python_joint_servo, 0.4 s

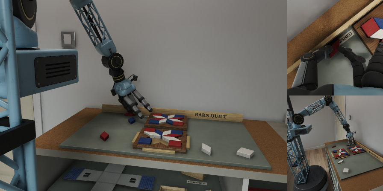R joints -23 61 -26 100 54 7 83, 812 -23 47, 34 -22 -91, -55 -83 0, 16, tips 0 -21 176, 30 125 157, 0 19 178, -30 125 157. Torso joints 634. Camera -352 -446 391, 93 29 -21, 30 -95 2
arm.servo_j([-0.406, 1.067, -0.462, 1.750, 0.950, 0.125, 1.455])
arm.gripper.move(0.016)
arm.move_thumb(0.000, -0.021, 0.176)
arm.move_index(0.030, 0.125, 0.157)
arm.move_middle(0.000, 0.019, 0.178)
arm.move_ring(-0.030, 0.125, 0.157)
torso.move(0.634)

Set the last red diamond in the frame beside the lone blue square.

arm.servo_j([-0.405, 1.067, -0.461, 1.751, 0.950, 0.124, 1.454])
arm.gripper.move(0.006)
arm.move_thumb(0.000, -0.015, 0.176)
arm.move_middle(0.000, 0.014, 0.178)
arm.move_ring(-0.030, 0.125, 0.156)
